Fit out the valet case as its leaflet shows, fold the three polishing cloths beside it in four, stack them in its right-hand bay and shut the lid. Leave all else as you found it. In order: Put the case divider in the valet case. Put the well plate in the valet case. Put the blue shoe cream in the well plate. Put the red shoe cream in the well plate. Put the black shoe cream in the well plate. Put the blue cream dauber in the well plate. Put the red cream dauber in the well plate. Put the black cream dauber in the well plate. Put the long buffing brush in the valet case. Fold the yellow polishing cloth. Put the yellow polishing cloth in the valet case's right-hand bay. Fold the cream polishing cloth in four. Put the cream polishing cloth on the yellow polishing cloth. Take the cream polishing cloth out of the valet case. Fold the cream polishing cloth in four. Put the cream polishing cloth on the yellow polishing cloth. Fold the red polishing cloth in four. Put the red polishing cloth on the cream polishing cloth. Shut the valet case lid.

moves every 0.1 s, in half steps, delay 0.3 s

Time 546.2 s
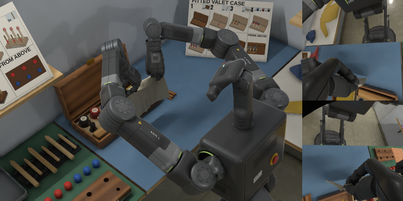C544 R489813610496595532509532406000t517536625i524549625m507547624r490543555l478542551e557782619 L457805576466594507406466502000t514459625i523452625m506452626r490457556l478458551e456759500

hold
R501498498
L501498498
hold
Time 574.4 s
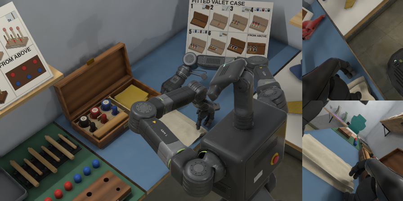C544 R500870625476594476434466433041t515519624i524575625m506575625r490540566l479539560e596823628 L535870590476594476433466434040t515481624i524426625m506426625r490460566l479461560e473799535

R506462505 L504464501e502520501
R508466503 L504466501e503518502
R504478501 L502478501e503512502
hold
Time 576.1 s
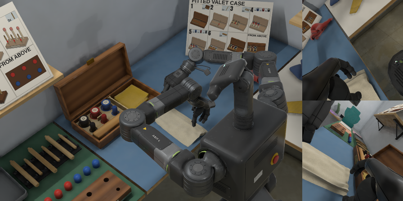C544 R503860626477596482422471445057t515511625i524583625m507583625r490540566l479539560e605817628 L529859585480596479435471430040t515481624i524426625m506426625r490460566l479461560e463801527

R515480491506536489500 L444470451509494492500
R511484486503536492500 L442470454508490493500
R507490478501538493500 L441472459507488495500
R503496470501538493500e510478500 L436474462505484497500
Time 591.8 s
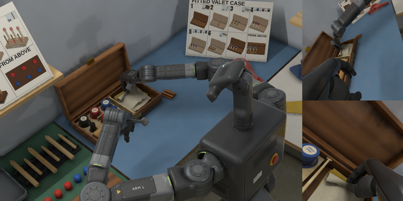C544 R449865648485598515428479566000t516539625i523552626m506550627r490543556l478542551e553816618 L458831546500600500486500401040t515481624i524426625m506426625r490460566l479461560e439798447

Ri500514500m500513499
Rt500494500i500506500m500503499r500500502
Rm500502500
Rl500500501
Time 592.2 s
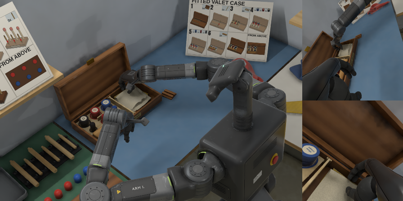C544 R449865648485598515428479566026t515527624i524566625m506569626r490541564l479539557e553816618 L458831546500600500486500401040t515481624i524426625m506426625r490460566l479461560e439798447

R503498500
R504498498
hold
R504498498
R505496497m500500501
R505496497
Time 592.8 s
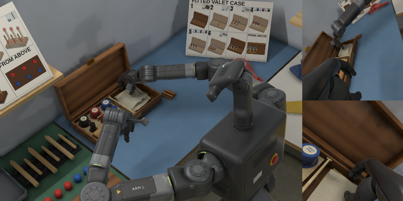C544 R449865648485598515428479566036t515521624i524572625m506573625r490541565l479539560e553816618 L458831546500600500486500401040t515481624i524426625m506426625r490460566l479461560e439798447

R505496497m500499500
hold
hold
hold
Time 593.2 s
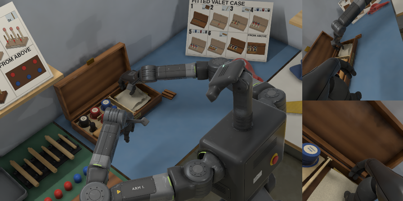C544 R449865647485598515428479566037t515521624i524572625m506573626r490541565l479539560e554816618 L458831546500600500486500401040t515481624i524426625m506426625r490460566l479461560e439798447

hold
R504486498e500488503
R504474498
R504468498
R504474498
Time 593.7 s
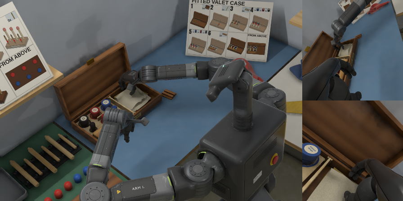C544 R450865647485598515428479566036t515521624i524572625m506572625r490541565l479539560e554816619 L458831546500600500486500401040t515481624i524426625m506426625r490460566l479461560e439798447

R503482500
hold
hold
R508482496t500497500i500504500m500504500
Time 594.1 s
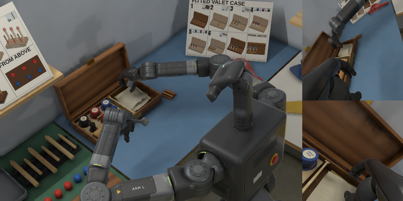C544 R450859647485598515428479566036t515521624i524572625m506572625r490541565l479539560e555813620 L458831546500600500486500401040t515481624i524426625m506426625r490460566l479461560e439798447

R515466494498500499500t500491500i500509500m500509500
R525448494497500498500t500491500i500509500m500509500
R535442494497502498500
R557442499497508498500e543468523
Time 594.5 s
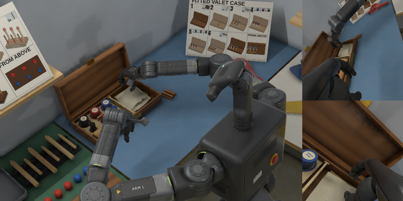C544 R451857646485598515428479566040t515520624i524575625m506575625r490541565l479539560e555813620 L458832546500600500486500401040t515481624i524426625m506426625r490460566l479461560e439798447

R580454505495514496500e560472527
R600472512495520496500e575484528
R609488517497524498500e580494525
R614494521497528498500e582496521
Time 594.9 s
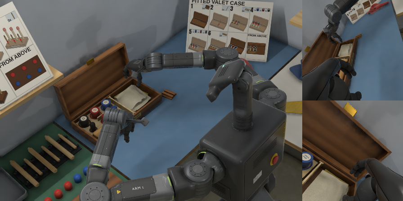C544 R460846645487598513431481570055t515512624i524582625m506582625r490541566l479539560e561807624 L458832546500600500486500401040t515481624i524426625m506426625r490460566l479461560e439798447

R614492521494528498500e583496517 Le501494498
R616494520494528498500e583496511
R616494520497526498500e586494507
R615494519497526498500
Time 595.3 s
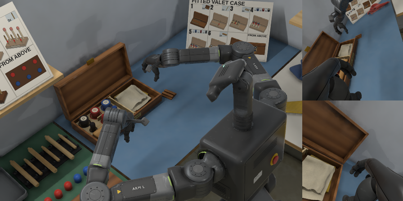C544 R482843649490599513444484581055t515512624i524582625m506582625r490541566l479539560e578805629 L458832546500600500486500401040t515481624i524426625m506426625r490460566l479461560e439798447

R614494521495528496500 L501498498
R614494521495528496500
R612494519497526498500
R614494521497528498500
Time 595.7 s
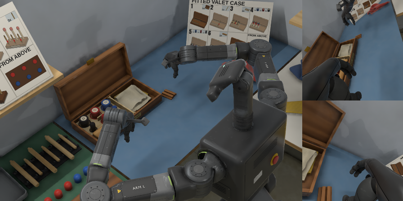C544 R506842653494599512460487591055t515512624i524582625m506582625r490541566l479539560e596804631 L458831546500600500486500401040t515481624i524426625m506426625r490460566l479461560e439797447

R615496519497528498500
R613500518497530498500
R613504515496532499500
R613510512496536499500
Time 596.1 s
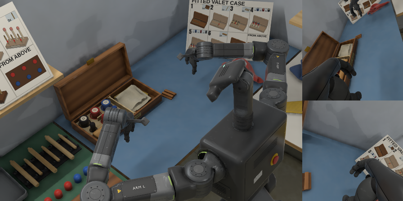C544 R529841658497599510479489597055t515512624i524582625m506582625r490541566l479539560e614804629 L458831546500600500486500401040t515481624i524426625m506426625r490460566l479461560e439797447

R612516509496538499500
R612520509496538499500
R611520508497538500500
R611518508497538500500
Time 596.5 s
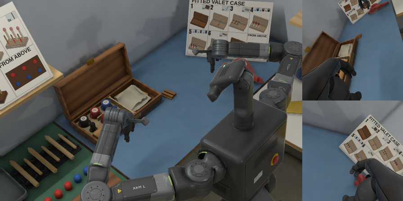C544 R553843661500600508502492600055t515512624i524582625m506582625r490541566l479539560e630803623 L458831546500600500486500401040t515481624i524426625m506426625r490460566l479461560e439797447

R612518509497540500500
R612520509496540499500
R612520509496538499500
R611522508497538500500e545494459
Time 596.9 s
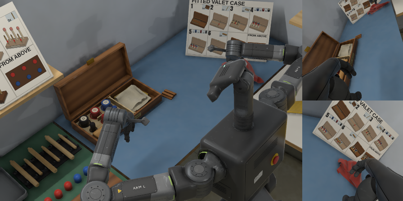C544 R576848663501600506530495595055t515512624i524582625m506582625r490541566l479539560e643801615 L458831546500600500486500401040t515481624i524426625m506426625r490460566l479461560e439797447

R602526509497536500500
R579536506497530500500
R556546503498522499500
R534544502501516498500
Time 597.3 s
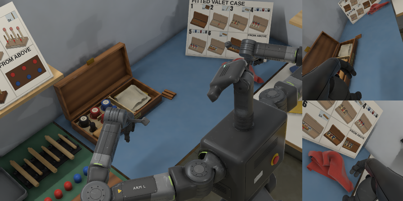C544 R600853665501600503555497584055t515512624i524582625m506582625r490541566l479539560e654799606 L458831546500600500486500401040t515481624i524426625m506426625r490460566l479461560e439797447

R523534500501510498500
R508518499500506500500
R501504498500502500500
hold
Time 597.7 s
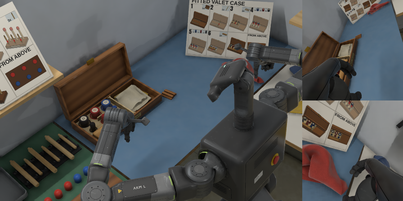C544 R611862666502600502567498574055t515512624i524582625m506582625r490541566l479539560e657798602 L458831546500600500486500401040t515481624i524426625m506426625r490460566l479461560e439797447

hold
hold
hold
R496496499
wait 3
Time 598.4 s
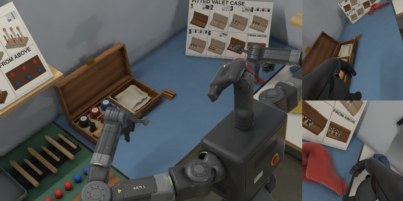C544 R612864666502600501568498573055t515512624i524582625m506582625r490541566l479539560e657798602 L458831546500600500486499401040t515481624i524426625m506426625r490460566l479461560e439797447

R498502499
R500508497
R500514497
R501518498
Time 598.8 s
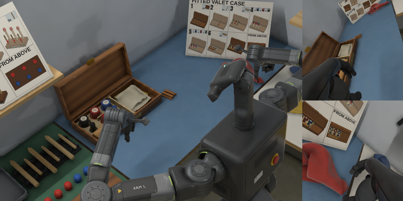C544 R611863666502600501568498573055t515512624i524582625m506582625r490541566l479539560e656798602 L458831546500600500486499401040t515481624i524426625m506426625r490460566l479461560e439797447

R500522500
R500524497
R498522496
R498518499
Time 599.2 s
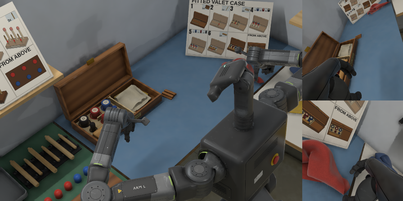C544 R611867666502600501568498573055t515512624i524582625m506582625r490541566l479539560e656798603 L458831546500600500486499401040t515481624i524426625m506426625r490460566l479461560e439797447

R498514499
R500510497
R498504499
hold
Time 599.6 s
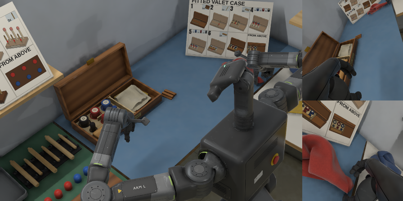C544 R611872666502600501568498573055t515512624i524582625m506582625r490541566l479539560e655799604 L458831546500600500486499401040t515481624i524426625m506426625r490460566l479461560e439797447

R500498500
hold
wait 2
Rt500504500i500497500m500497500
Rt500506500i500495500m500495500
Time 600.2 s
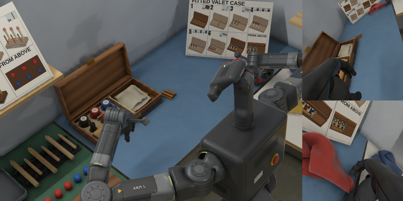C544 R611873666502600501568498573055t515512624i524582625m506582625r490541566l479539560e655799604 L458831546500600500486499401040t515481624i524426625m506426625r490460566l479461560e439797447

Ri500495500m500495500
Rt500504500i500495500m500495500
Rt500504500i500495500m500495500
Ri500495500m500495500
Rt500503500i500495500m500495500
Rt500503500i500495500m500495500
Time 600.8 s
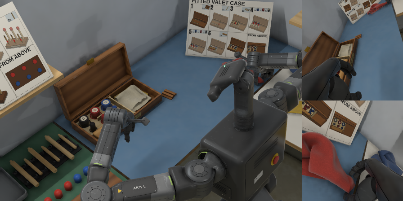C544 R611873666502600501568498573044t515517624i524576625m506576625r490541566l479539560e655799604 L458831546500600500486499401040t515481624i524426625m506426625r490460566l479461560e439797447

Rt500503500i500495500m500495500
Rt500503500i500495500m500495500
Rt500504500i500495500m500495500
Ri500495500m500495500
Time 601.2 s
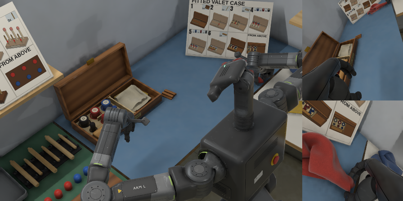C544 R611873666502600501568498573034t515521624i524570625m506570625r490541566l479539560e655799604 L458831546500600500486499401040t515481624i524426625m506426625r490460566l479461560e439797447

Rt500504500i500495500m500495500
Rt499504500i500495500m500495500
Rt499504500i500495500m500495500
Rt500504500i500495500m500495500
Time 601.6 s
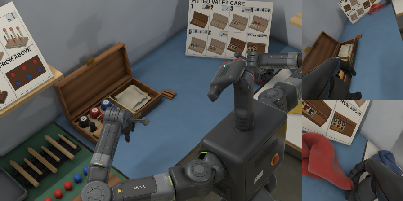C544 R611873666502600501568498573024t516525624i524564625m506564625r490541566l479539560e655799604 L458831546500600500486499401040t515481624i524426625m506426625r490460566l479461560e439797447

Rt500504500i500494500m500495500
Rt500504500i500494500m500495500
Rt500504500i500494500m500495500
Rt500505500i500494499m500494500
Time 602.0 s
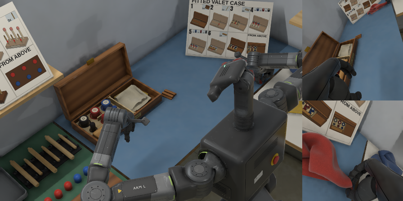C544 R611873666502600501568498573013t515530624i524558626m506557625r490541566l479539560e655799604 L458831546500600500486499401040t515481624i524426625m506426625r490460566l479461560e439797447

Rt500505500i499494498m500494499
Rt500505500m500495500
Rt500506500
Rt500507500m500499500
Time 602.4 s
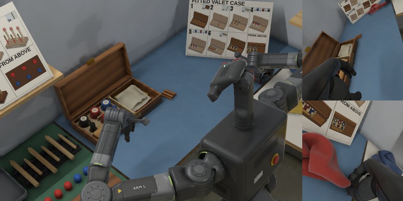C544 R611873666502600501568498573002t515534624i524551626m506551626r490541566l479539560e655799604 L458831546500600500486499401040t515481624i524426625m506426625r490460566l479461560e439797447

Rt501508499
Rt501509499
Rt501510497m499496498
Rt502521492i497491497m499491495r500500498l501501498
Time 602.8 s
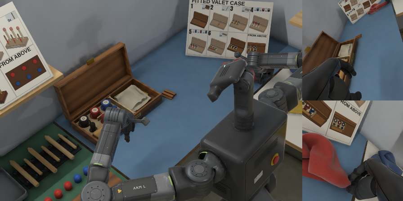C544 R611873666502600501568498573000t514537625i524550625m506547626r490541566l479539560e655799604 L458831546500600500486500401040t515481624i524426625m506426625r490460566l479461560e439797447

Rt504530486i495486494m498487492r500500497
Rt504531485i495484493m497487492l501500497
Rr500500497l500500497
Rr500500497
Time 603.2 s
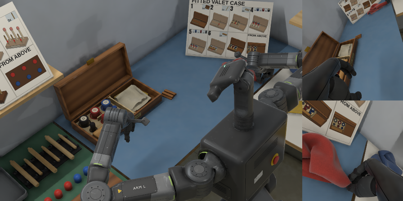C544 R611873666502600501568498573000t514540625i525551626m507547625r490541565l479539559e655799604 L458831546500600500486500401040t515481624i524426625m506426625r490460566l479461560e439797447

Rl500500498
Ri500482492r500500497l501501498
Rl501501498
R497492498r500501497l500501498
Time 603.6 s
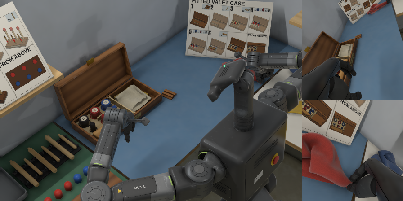C544 R611873666502600501568498573000t514540625i519553626m507545625r490541561l479539556e655799604 L458831546500600500486499401040t515481624i524426625m506426625r490460566l479461560e439797447

R497482498500498500500l500500498
R497468498l500501498
R495458496500496500500i495483493r499501499
R490450497500496500500l500501499
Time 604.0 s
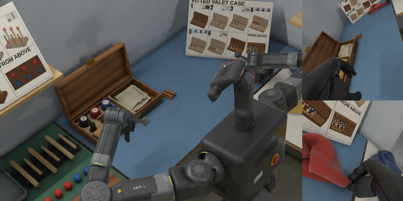C544 R611873666502600501568498573000t516540625i524553626m506544624r490541558l479541553e655799604 L458831546500600500486499401040t515481624i524426625m506426625r490460566l479461560e439797447

R487444497500494500500r500501499
R486446499500492500500t503529486i492486494r500501499
R483452499500490500500
R480460500500490500500
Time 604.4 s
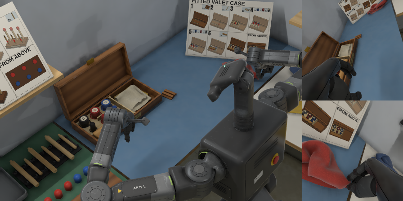C544 R610865666502600501566498575000t516542624i528550626m506544624r490542557l479542551e656798603 L458831546500600500486499401040t515481624i524426625m506426625r490460566l479461560e439797447

R484470500
R490482500500496500500
R496492499
hold
